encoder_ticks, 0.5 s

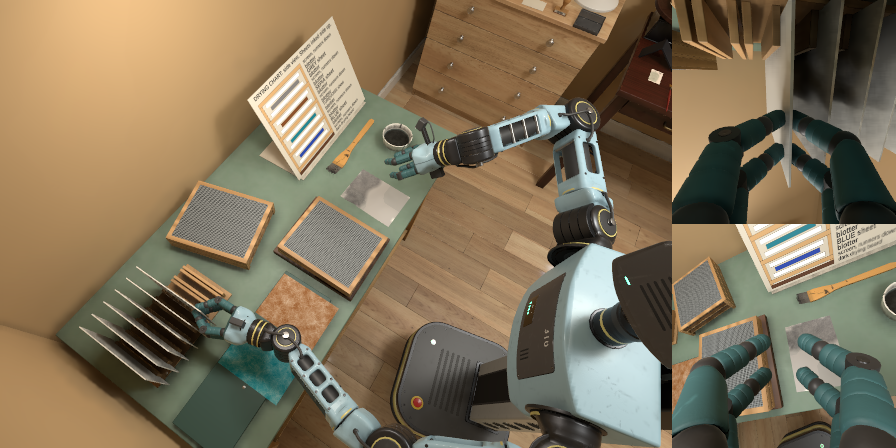R joints 116 80 -99 130 -111 75 -8, 503 -300 1050, 67 -5 -74, -38 -88 -29, 24, tips 18 -20 131, 19 20 131, -19 20 131, -19 -20 131. L joints 65 22 -76 51 -29 -30 13, 810 203 936, 99 3 -9, -3 100 0, 0, tips 18 8 131, 19 -5 131, -19 -6 131, -19 8 130. Torso joints 642. Base. Camera 465 309 1853, 13 -43 -89, -93 -37 4
3364,2957,917,3524,783,2899,1956,24,18,-20,131,19,20,131,-19,20,131,-19,-20,131,2792,2297,1182,2624,1717,1705,2195,0,18,8,131,19,-5,131,-19,-6,131,-19,8,130,642,0,0,2048

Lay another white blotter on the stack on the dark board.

3364,2957,917,3523,782,2898,1956,24,18,-20,131,19,20,131,-19,20,131,-19,-20,131,2835,2452,1138,2810,1796,1792,2164,0,18,-9,123,19,18,117,-19,18,117,-19,-14,118,643,0,0,2048
